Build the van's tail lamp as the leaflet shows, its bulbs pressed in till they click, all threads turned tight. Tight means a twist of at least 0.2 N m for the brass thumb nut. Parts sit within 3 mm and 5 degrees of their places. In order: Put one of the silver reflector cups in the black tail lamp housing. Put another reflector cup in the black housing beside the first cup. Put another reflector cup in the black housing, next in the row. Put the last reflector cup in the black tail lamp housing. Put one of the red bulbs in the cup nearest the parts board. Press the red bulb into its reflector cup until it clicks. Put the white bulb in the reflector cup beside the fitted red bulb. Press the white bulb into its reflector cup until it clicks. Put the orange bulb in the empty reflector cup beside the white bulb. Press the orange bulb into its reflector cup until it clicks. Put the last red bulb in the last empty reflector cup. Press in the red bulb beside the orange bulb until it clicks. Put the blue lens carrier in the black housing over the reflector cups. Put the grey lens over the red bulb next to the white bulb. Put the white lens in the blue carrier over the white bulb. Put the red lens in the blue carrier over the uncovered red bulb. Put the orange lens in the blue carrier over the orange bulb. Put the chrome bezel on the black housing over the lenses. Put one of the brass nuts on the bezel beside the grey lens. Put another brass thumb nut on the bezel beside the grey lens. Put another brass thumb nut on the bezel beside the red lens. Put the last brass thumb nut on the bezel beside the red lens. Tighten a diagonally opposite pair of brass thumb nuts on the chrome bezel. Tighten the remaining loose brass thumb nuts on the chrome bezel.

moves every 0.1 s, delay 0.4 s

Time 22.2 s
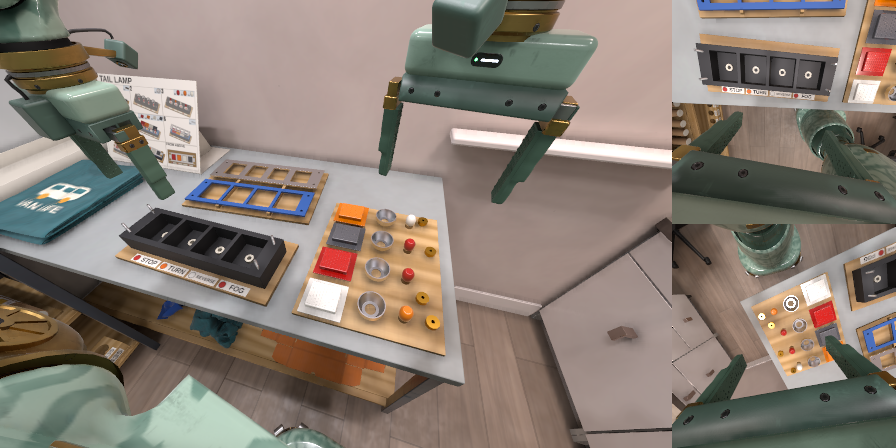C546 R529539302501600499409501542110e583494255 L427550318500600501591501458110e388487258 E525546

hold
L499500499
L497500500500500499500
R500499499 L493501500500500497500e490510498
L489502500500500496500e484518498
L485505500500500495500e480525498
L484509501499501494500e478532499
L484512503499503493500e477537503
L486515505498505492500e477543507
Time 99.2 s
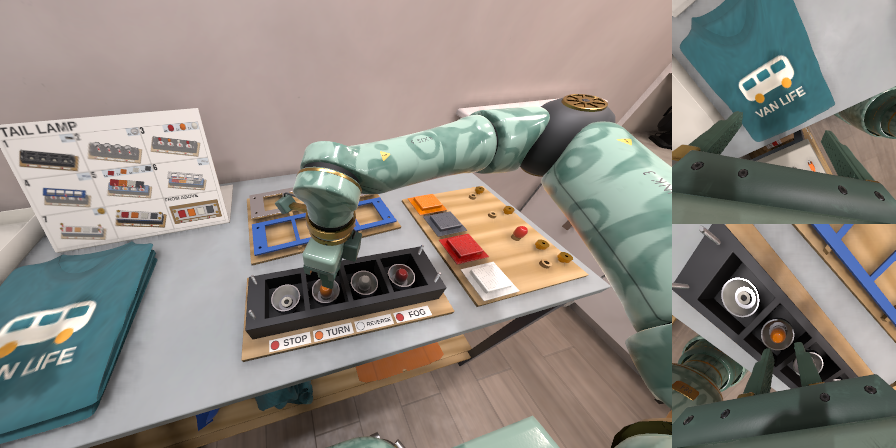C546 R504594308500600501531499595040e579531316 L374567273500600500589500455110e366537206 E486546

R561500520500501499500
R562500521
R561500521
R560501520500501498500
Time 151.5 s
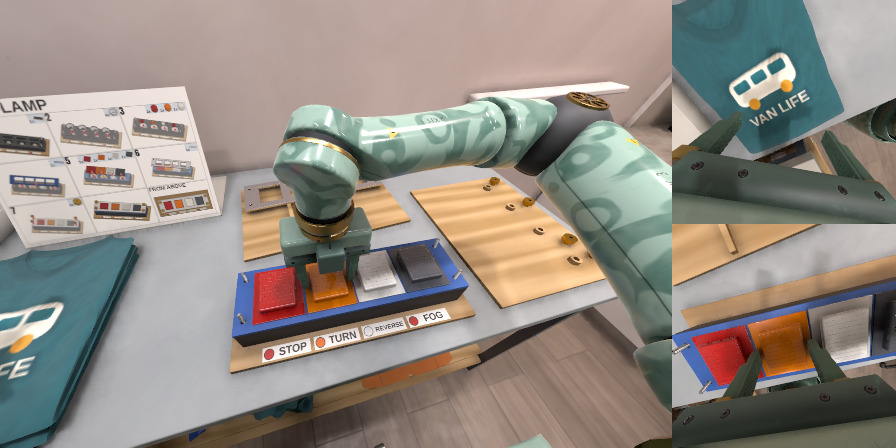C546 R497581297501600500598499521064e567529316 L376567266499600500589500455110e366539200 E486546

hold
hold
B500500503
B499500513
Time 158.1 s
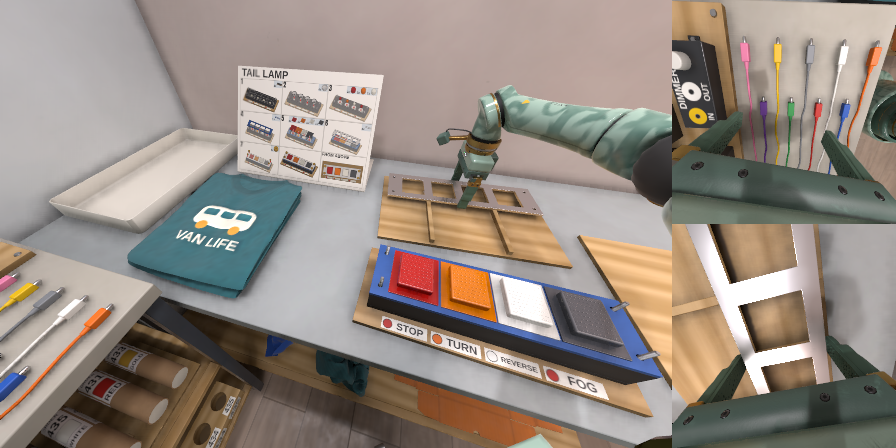C546 R584599375500600499521501598107e602535305 L376567266499600500589500455110e366539200 E486546

R500475499
R500477500
R500482500
R500489499
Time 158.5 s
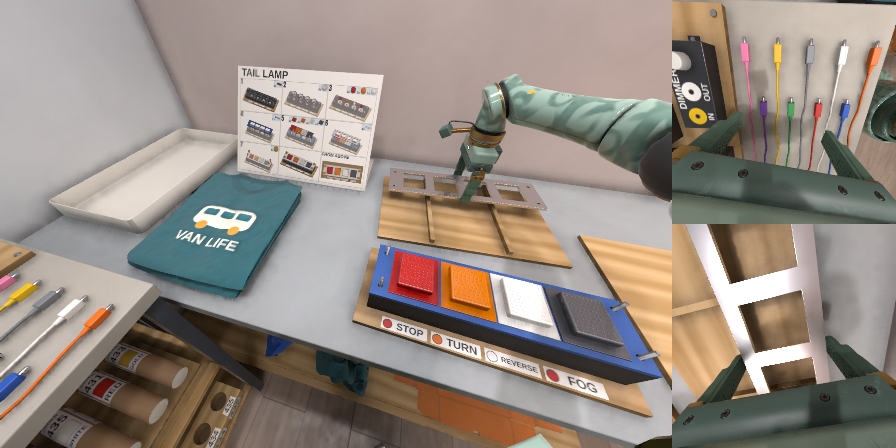C546 R584592375500600499521501598107e603532305 L376567266499600500589500455110e366539200 E486546

hold
hold
hold
B499498498
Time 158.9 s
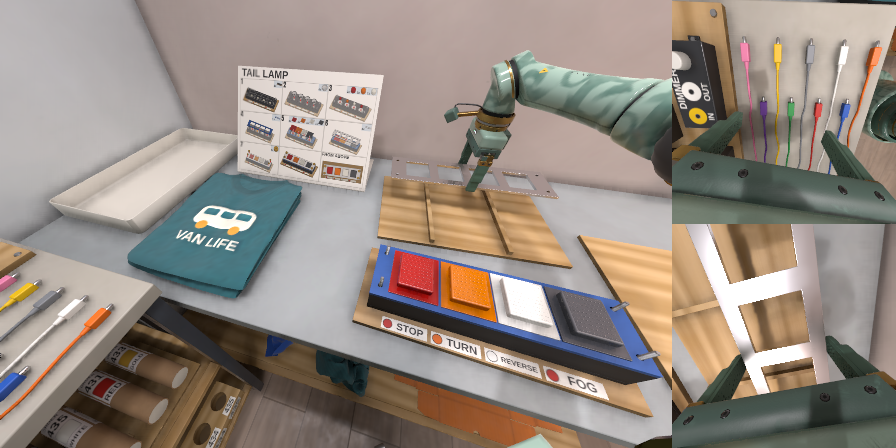C546 R584584375500600499521501598107e602529304 L376567266499600500589500455110e366539200 E486546

B497491491
B493481482
B489471474
B485463466
B483457460
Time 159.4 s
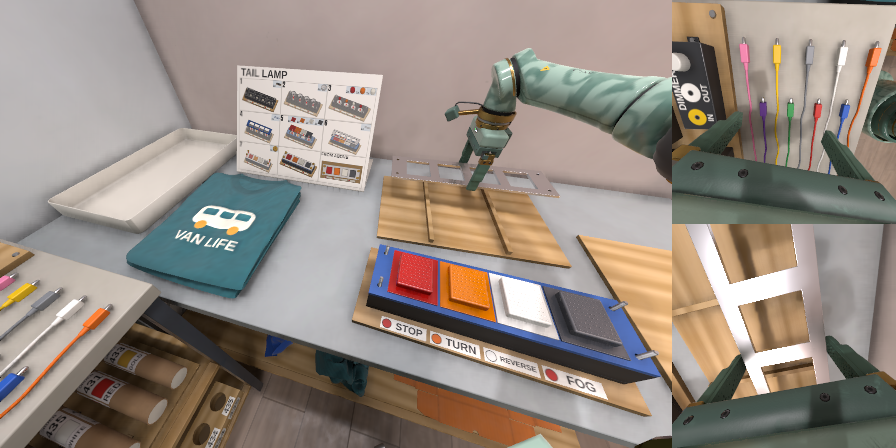C546 R585584375501600499521501598107e603528304 L376567266500600500589500455110e367539201 E486546

B481453455
B480451454
B479449453
B480451454
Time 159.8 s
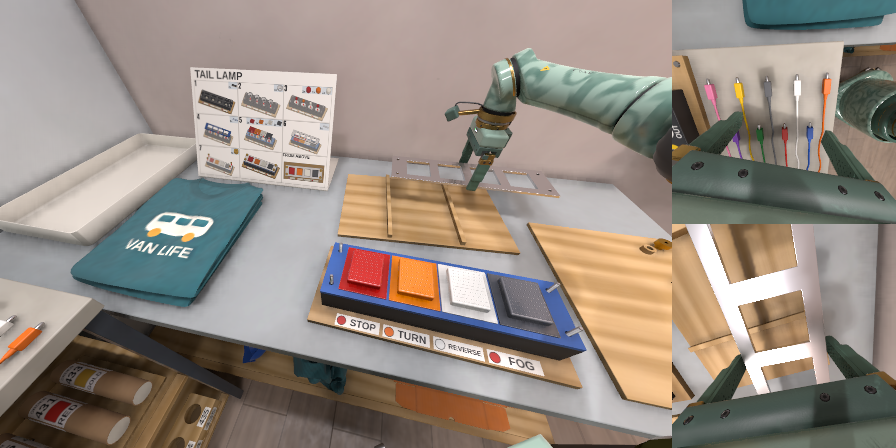C546 R585584375501600499521501598107e603528304 L376567266500600500589500455110e366539200 E486546

B482456458
B485461464
B488469471
R499498500 B492478479
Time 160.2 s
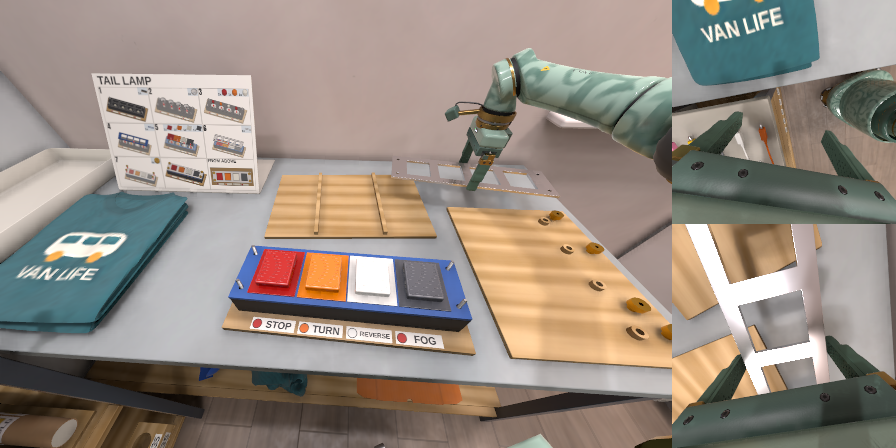C546 R584584375500600499521501598107e602528304 L376566266499600500589501455110e365539200 E486546

B496488488
hold
hold
hold
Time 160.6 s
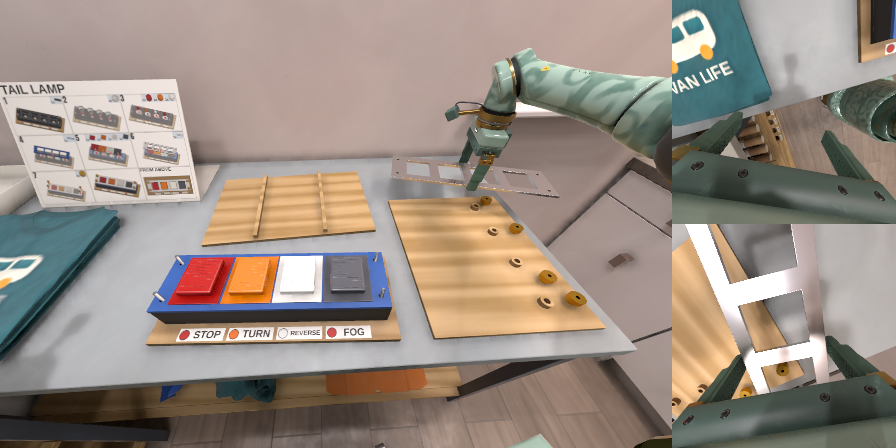C546 R584584375500600499521501598107e601529304 L375566266499600500589501455110e365539200 E486546

hold
hold
hold
hold
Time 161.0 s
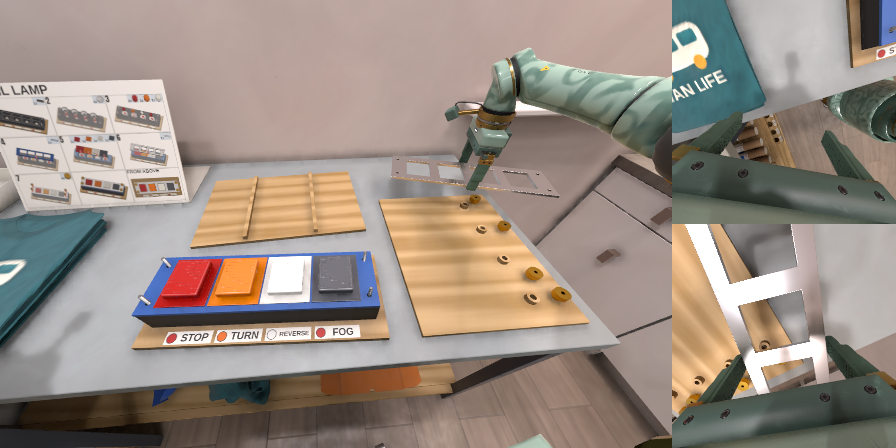C546 R584584375501600499521501598107e602528304 L376567266500600500589500455110e366539200 E486546

R495484496
R487471492
R470471483500498500500
R455480475500497500500
R448488471500496500500
